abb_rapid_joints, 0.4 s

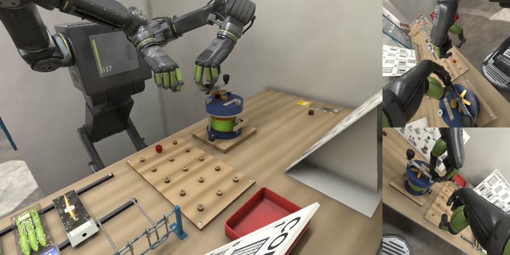R joints 126 14 -107 122 -101 73 -74, 384 22 173, 0 0 -100, 100 9 0, 13, tips 18 27 106, 18 67 108, 6 43 74, -10 40 66, -22 39 60. L joints 112 40 -107 89 137 -68 -54, 462 112 183, -5 3 -100, 10 100 2, 12, tips 15 -34 123, 24 -61 125, 6 -61 125, -10 -43 56, -22 -42 50. Torso joints 358. Base. Camera 919 -343 408, -67 55 -49, 66 75 -7
T_ROB_R: MoveAbsJ [126.3,13.7,-107.1,122.3,-101.2,73.0,-73.7], vmax, fine, tool0;
T_ROB_R: g_MoveTo 13.4;
T_ROB_R: Set_thumb [17.7,26.8,106.4];
T_ROB_R: Set_index [17.5,67.2,108.1];
T_ROB_R: Set_middle [6.4,43.4,74.0];
T_ROB_R: Set_ring [-10.0,40.3,66.1];
T_ROB_R: Set_little [-21.6,38.7,59.7];
T_ROB_L: MoveAbsJ [111.8,39.7,-106.8,89.1,137.0,-67.7,-54.5], vmax, fine, tool0;
T_ROB_L: g_MoveTo 11.9;
T_ROB_L: Set_thumb [14.8,-34.1,123.4];
T_ROB_L: Set_index [23.8,-61.3,125.4];
T_ROB_L: Set_middle [6.1,-60.7,125.2];
T_ROB_L: Set_ring [-10.0,-43.0,55.8];
T_ROB_L: Set_little [-21.9,-41.8,50.5];
Set_torso [357.9];
Set_base [0.0,0.0,0.0];

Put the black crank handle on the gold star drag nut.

T_ROB_R: g_MoveTo 13.6;
T_ROB_R: Set_thumb [17.6,26.1,106.5];
T_ROB_R: Set_index [17.2,67.7,108.0];
T_ROB_R: Set_middle [6.4,43.7,73.6];
T_ROB_R: Set_ring [-10.0,40.2,65.8];
T_ROB_R: Set_little [-21.2,38.8,59.0];
T_ROB_L: MoveAbsJ [111.9,39.7,-106.8,89.2,137.0,-67.7,-54.4], vmax, fine, tool0;
T_ROB_L: g_MoveTo 13.8;
T_ROB_L: Set_thumb [14.7,-31.8,123.5];
T_ROB_L: Set_index [23.9,-63.3,125.4];
T_ROB_L: Set_middle [6.1,-62.8,125.2];
T_ROB_L: Set_ring [-10.1,-43.2,55.7];
T_ROB_L: Set_little [-21.6,-41.8,50.4];
